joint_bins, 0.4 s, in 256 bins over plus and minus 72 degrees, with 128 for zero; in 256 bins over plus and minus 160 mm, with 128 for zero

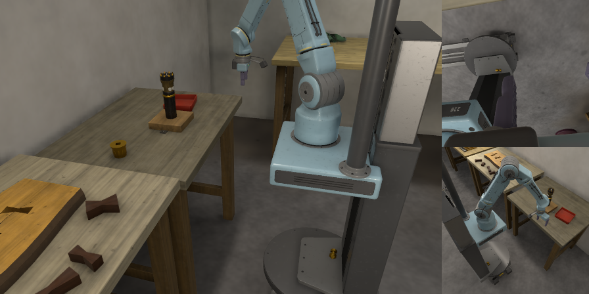R joints 47 26 8 121 -16 40 -49, 380 -272 941, 0 1 -100, 7 -100 -1, 72. Torso joints 519. Base. Camera 68 1087 1419, 26 -83 -49, -96 -28 -3

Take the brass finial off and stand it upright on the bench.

133 137 122 140 135 102 138 254 128 128 128 128
